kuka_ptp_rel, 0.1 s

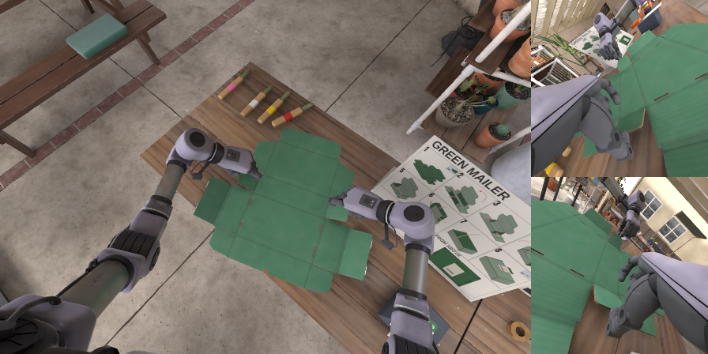R joints 11 15 72 -114 77 87, 471 -156 44, 11 22 -97, 20 95 24, 32, tips 15 14 109, 24 76 110, 5 44 74, -11 40 67, -27 38 59. L joints 16 15 65 -114 81 82, 485 167 44, 9 -23 -97, -13 96 -24, 32, tips 15 -13 109, 24 -76 109, 5 -44 75, -11 -40 67, -27 -38 59. Torso joints 684. Base. Camera 213 17 811, 35 11 -93, 31 -95 0

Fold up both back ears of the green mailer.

R: PTP_REL {A1 -0.13, A2 -0.52, A3 0.90, A4 -0.69, A5 0.18, A6 0.81}
R: GRIP(22.6)
L: PTP_REL {A1 -0.31, A2 -0.47, A3 1.21, A4 -0.57, A5 0.15, A6 0.95}
L: GRIP(21.9)
